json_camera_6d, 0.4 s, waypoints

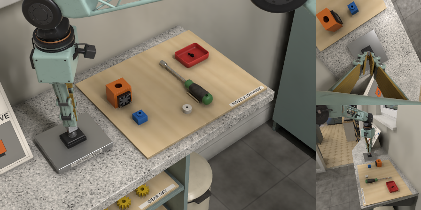R -223 29 1328, 2 72 70, -3 70 -72, 9. Base. Camera 1053, -1 -72 -70
{"arm": {"position": [-0.223, 0.029, 1.328], "rotation": [0.999, 0.006, -0.034, -0.029, 0.698, -0.716], "gripper": 0.009}, "base": [0.000, 0.000, 0.000]}

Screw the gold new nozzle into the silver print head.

{"arm": {"position": [-0.225, 0.028, 1.327], "rotation": [0.797, 0.417, -0.436, -0.603, 0.560, -0.568], "gripper": 0.000}, "base": [0.000, 0.000, 0.000]}
